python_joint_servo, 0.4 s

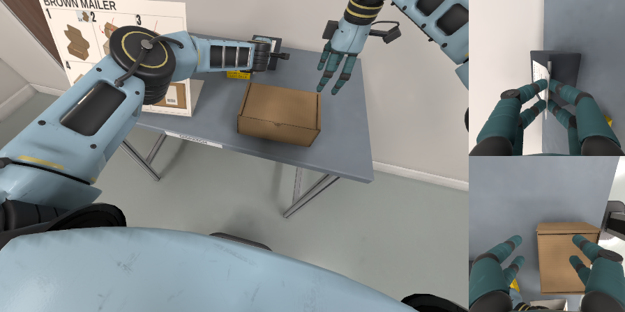R joints 100 17 -86 55 -86 101 39, 589 -121 978, 0 0 -100, -100 0 0, 74, tips 18 -45 131, 19 46 131, -19 45 131, -19 -45 131. L joints 95 5 -123 49 -138 37 -90, 791 79 907, 90 2 -44, -44 -1 -90, 0, tips 19 6 130, 19 -6 131, -19 -7 131, -19 5 131. Torso joints 601. Base. Head 14 60. Camera 121 16 1284, 48 12 -87, 25 -97 0
right.servo_j([1.752, 0.293, -1.502, 0.968, -1.502, 1.763, 0.687])
right.gripper.move(0.074)
right.move_thumb(0.018, -0.045, 0.131)
right.move_index(0.019, 0.046, 0.131)
right.move_middle(-0.019, 0.045, 0.131)
right.move_ring(-0.019, -0.045, 0.131)
left.servo_j([1.662, 0.081, -2.144, 0.861, -2.400, 0.642, -1.570])
left.gripper.move(0.000)
left.move_thumb(0.019, 0.006, 0.130)
left.move_index(0.019, -0.006, 0.131)
left.move_middle(-0.019, -0.007, 0.131)
left.move_ring(-0.019, 0.005, 0.131)
torso.move(0.601)
base.move(0.000, 0.000, 0.000)
head.move(0.251, 1.045)

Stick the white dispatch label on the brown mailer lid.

right.gripper.move(0.039)
right.move_thumb(0.019, -0.026, 0.131)
right.move_index(0.019, 0.027, 0.131)
right.move_middle(-0.019, 0.026, 0.131)
right.move_ring(-0.019, -0.026, 0.131)
left.servo_j([1.867, 0.205, -2.110, 1.192, -2.365, 0.802, -1.550])
left.move_thumb(0.019, 0.001, 0.127)
left.move_index(0.019, 0.007, 0.124)
left.move_middle(-0.019, 0.004, 0.125)
left.move_ring(-0.019, -0.008, 0.124)
